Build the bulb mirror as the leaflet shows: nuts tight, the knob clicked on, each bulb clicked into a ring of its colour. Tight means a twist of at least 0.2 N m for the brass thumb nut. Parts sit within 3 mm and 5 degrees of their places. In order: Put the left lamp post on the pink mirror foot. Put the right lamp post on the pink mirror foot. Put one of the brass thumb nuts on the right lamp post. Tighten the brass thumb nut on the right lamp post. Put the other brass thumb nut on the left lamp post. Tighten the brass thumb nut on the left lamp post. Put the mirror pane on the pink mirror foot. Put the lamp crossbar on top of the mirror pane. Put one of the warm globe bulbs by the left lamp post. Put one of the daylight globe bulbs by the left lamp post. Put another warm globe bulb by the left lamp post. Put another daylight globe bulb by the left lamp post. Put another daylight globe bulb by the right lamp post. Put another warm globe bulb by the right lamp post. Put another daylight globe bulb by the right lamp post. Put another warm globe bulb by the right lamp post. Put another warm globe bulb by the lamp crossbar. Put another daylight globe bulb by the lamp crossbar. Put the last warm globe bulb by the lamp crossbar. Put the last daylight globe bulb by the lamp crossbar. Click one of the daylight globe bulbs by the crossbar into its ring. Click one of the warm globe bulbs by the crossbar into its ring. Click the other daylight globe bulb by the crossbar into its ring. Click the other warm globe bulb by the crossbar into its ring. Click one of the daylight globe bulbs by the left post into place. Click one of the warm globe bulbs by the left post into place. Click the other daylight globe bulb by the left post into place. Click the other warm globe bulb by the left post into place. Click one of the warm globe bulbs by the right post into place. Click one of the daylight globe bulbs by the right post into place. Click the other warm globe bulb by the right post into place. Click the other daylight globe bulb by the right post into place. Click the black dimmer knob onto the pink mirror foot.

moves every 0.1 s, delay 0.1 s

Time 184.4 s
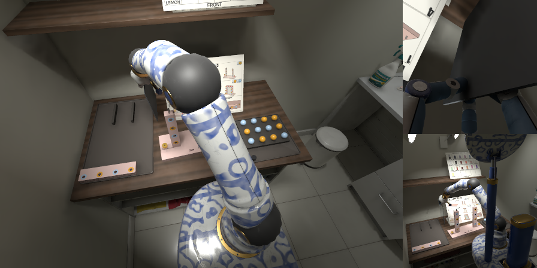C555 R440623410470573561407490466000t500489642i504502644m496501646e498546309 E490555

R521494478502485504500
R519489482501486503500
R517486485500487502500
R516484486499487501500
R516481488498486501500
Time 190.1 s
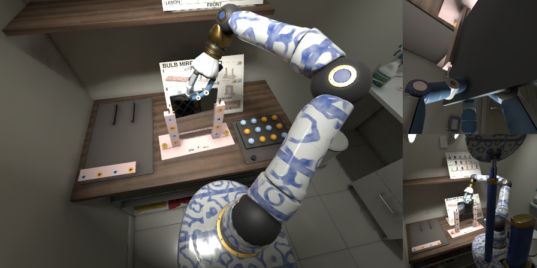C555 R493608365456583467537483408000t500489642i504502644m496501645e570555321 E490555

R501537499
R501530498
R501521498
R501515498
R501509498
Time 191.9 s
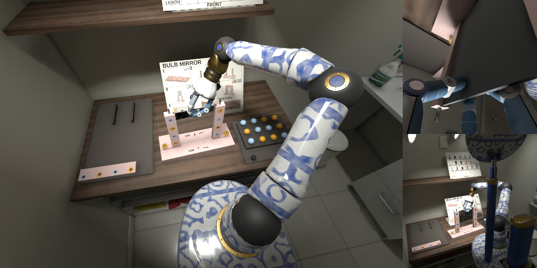C555 R494627365456584467537483408005t500485642i507504645m492503646e575563325 E490555

Rt500485503i512508501m488508500
Rt500492503
R500499500t500499502
R501495501t500503501i502501501
R503490502t500504500
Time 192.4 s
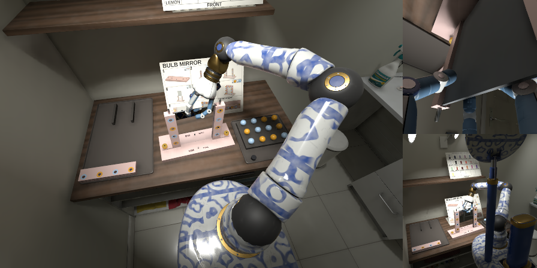C555 R494627365456584467537483408032t500472646i519511646m480511646e575563325 E490555

R506481504t500504500
R507474505499501500500
R500469505499504499500
R489469504499508497500t500497500i503502499m497502500
R472472500499515495500t500491500i508504500m492505500
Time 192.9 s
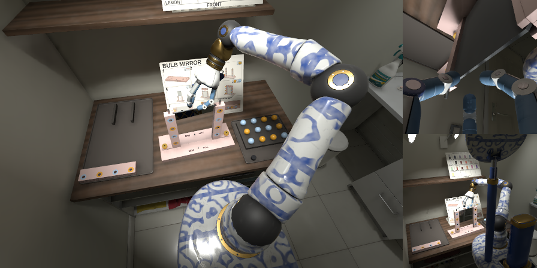C555 R495614368455584469533483407030t500477646i520512647m480511646e573560323 E490555

R458477497499522493500t500486500i512507500m488508500
R450483495498526492500t500483500i515509500m485509500
R447488495498529492500t500482500i516510500m484510500
R449493495498530493500t500482500i517510500m483510500
R452497494498530494500t500487500
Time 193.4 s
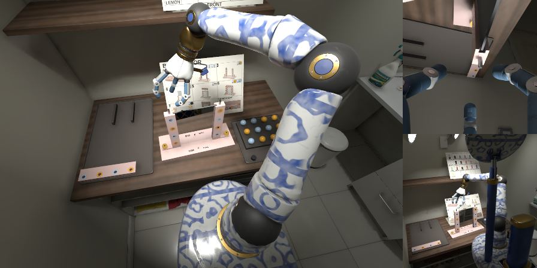C555 R471605367458589485487478403071t500455647i537522647m463522646e557546318 E490555

R456503494497531495500
R461509495497531495500
R466515495496531495500
R470520495496530496500
R474524495496530497500
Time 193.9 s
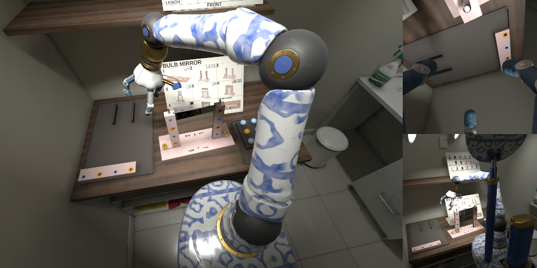C555 R450610364464593501435476427093t500445647i547527647m453528646e537539313 E490555

R478527494495531497500
R482529492494531497500
R484530490493531497500
R486530489493530497500
R486530487493530497500
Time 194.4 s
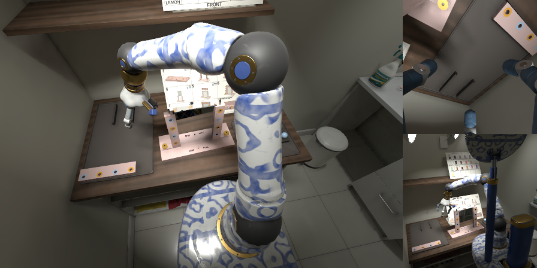C555 R440625360473596509406476476093t500445647i547527647m453528646e523539312 E490555

R487528484493530497500
R487526481493530497500
R486523479493530496500
R483522478494531496500
R479521478495531496500
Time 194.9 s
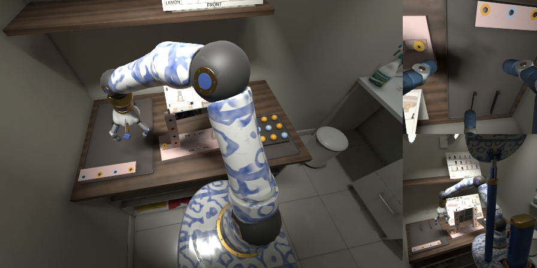C555 R433639351485599508407483532093t500445647i547527647m453528646e509542312 E490555

R477521477495531497500
R473522478496531497500
R469523479497531497500
R464525480499531498500
R462527482500530499500
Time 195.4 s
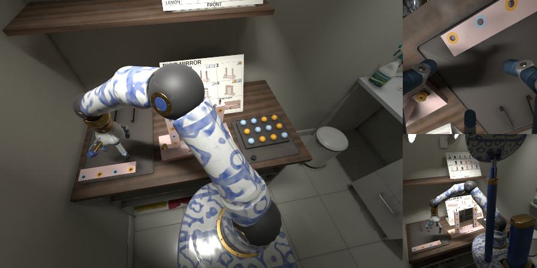C555 R419651340496600506439493579093t500445647i547527647m453528646e491550309 E490555

R460528483500529501500
R461527485501527502500
R468521488501521502500
R478513492501514502500
R490506497
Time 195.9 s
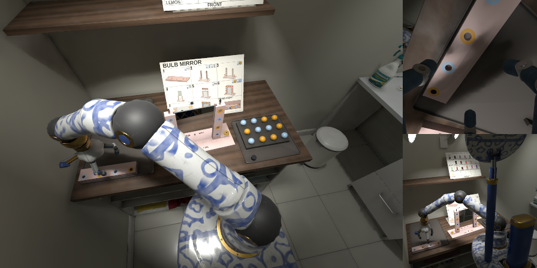C555 R400665332499600508481492598093t500445647i547527647m453528646e472566304 E490555

R497502500500502501500
hold
hold
hold
hold
R501507499
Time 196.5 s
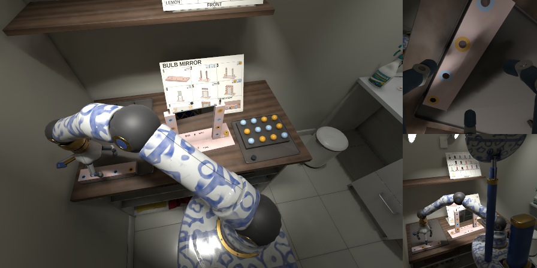C555 R398666332499600509484491598093t500445647i547527647m453528646e469568303 E490555

R502516498500499500500
R502522497
R502524498
R502522499
R500517499
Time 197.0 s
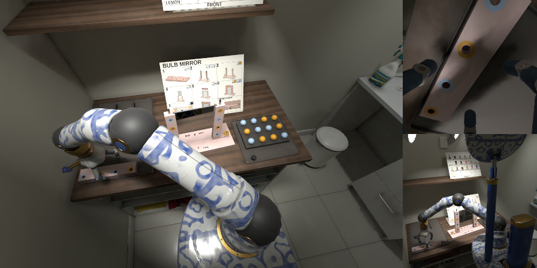C555 R399674331499600509483491598093t500445647i547527647m453528646e468571304 E490555

R500513499
R500509500
R500505500
hold
hold
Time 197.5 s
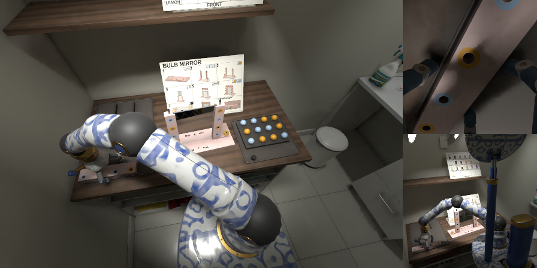C555 R399681330499600509483491598093t500445647i547527647m453528646e466575304 E490555

hold
Rt500506500i496497500m505497500
Rt500512500i491494500m510494500
Rt500512500i490494500m510494500
Rt500499500i490494500m510494500
R501500501i489494500m510494500
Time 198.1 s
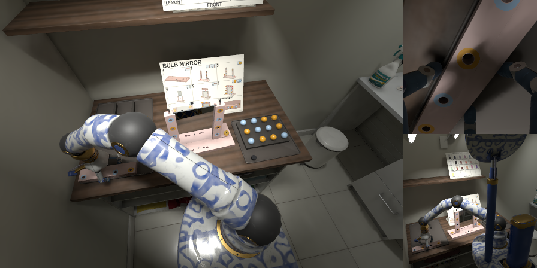C555 R399681330499600508483491598076t500453647i540523647m461523646e466575304 E490555

Rt500504499i497498499m503498499
Rt500510499i495497498m504497499
Ri498498499
Rt500510499i494496499m505496499
Rt500510499i493494499m507495499
Rt500511499i492493498m508494498
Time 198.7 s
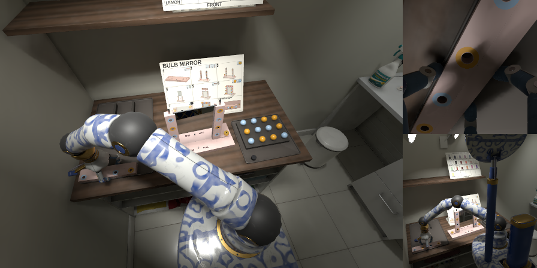C555 R399681330499600508483492598066t500454646i533521646m467521646e466575304 E490555

Rt500512498i491492497m509493497
Rt500514498i491491497m509492497
Rt500515498i490491497m509491497
Rt500516497i490490497m509490497
R500499500t500517497m509490497
R500496500t500518496i490488496m510489496
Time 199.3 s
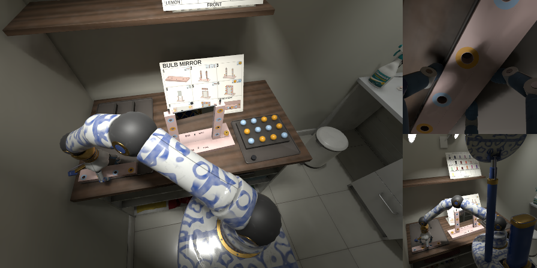C555 R399681330499600508483492598061t500455647i529520646m471520645e466575304 E490555

R500490500t500519496i489488496m511488496
R501482500501499500500
R504473499501496498500e508486500
R510463498501492495500i491487496m509487496
R517457498501488491500
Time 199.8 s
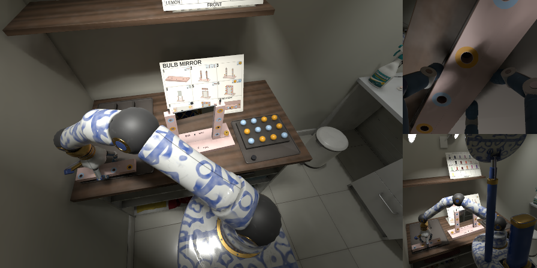C555 R401672330500600509479491597059t500455647i528519646m473519645e468571304 E490555

R523455497501483488500
R522461497501483488500
R517472498501487491500
R510483499501492494500i492486496m508486496
hold
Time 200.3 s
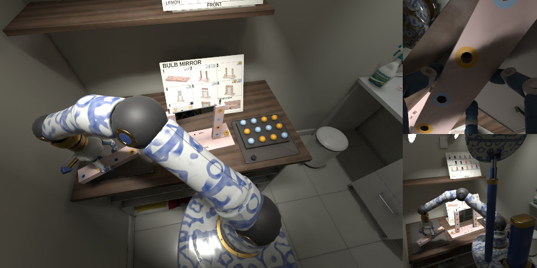C555 R411653329514598513454494589059t500455647i528519646m473519645e474560301 E490555

R501497500
Ri488490495m512490496
hold
B500498500
Ri492490496m509488496 B498493500
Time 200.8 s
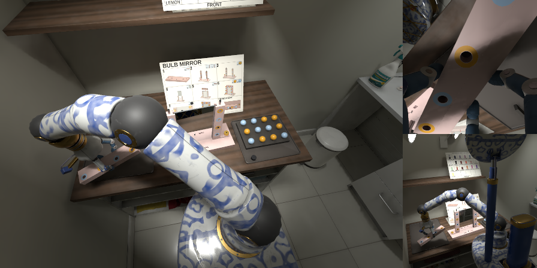C555 R411652329515598514453495588056t500455647i525519645m475520645e475560301 E490555

B496486500
B494478499
B492471499
Ri493489497m507487496 B491464499
B489459499
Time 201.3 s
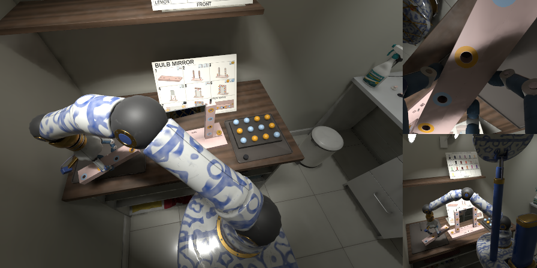C555 R411652329516598514453495588056t500455647i525519645m475520645e473560301 E490555

B488453499
B486449499
Ri494488497m506486496 B486446499
R501499500 B485444499
B485442499
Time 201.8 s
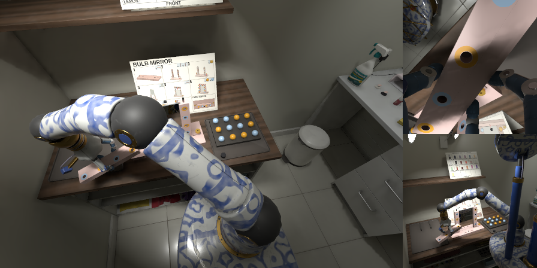C555 R411652329515598514453495588056t500455647i525519645m475519645e471560301 E490555

B484441499
B485443499
B485446499
Ri495488497m506486496 B486448499
B487452499
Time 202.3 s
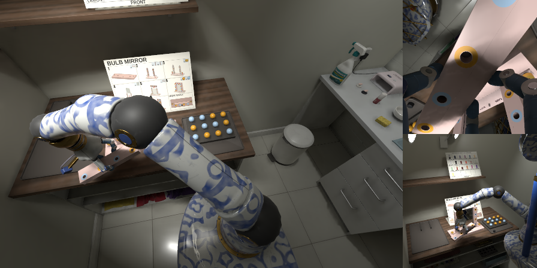C555 R411652329515598514453495588056t500454647i525519645m475519645e472560301 E490555

B489456499
B490462499
B492469499
Ri496488497m505485496 B494476500
B495482500
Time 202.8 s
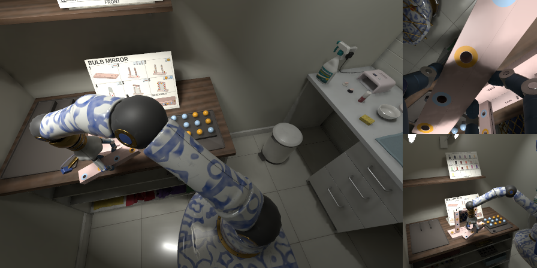C555 R411652329515598514453495588056t500454647i525519645m475519645e473560301 E490555

B497490500
hold
hold
Ri497488498
hold
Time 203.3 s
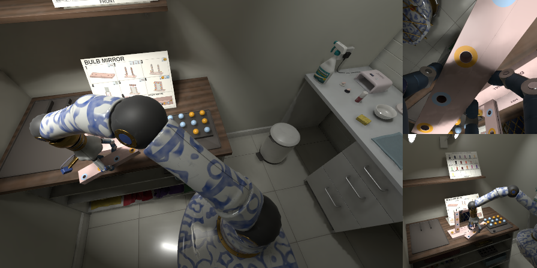C555 R411652329515598514453495588056t500454647i525518645m475519645e475560300 E490555

hold
hold
R503493500500496498500
R507486500501492495500
R512476500501485490500i498488497m504485496
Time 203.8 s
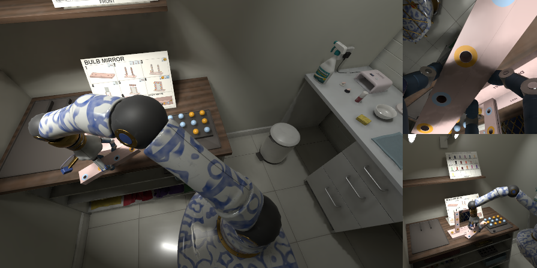C555 R412650329517597515449496586056t500454647i525518645m475519645e475559300 E490555

R516470501501480487500
R518467504502477485500
R518468507503475483500
R515470509504474482500
R512473511504474481500
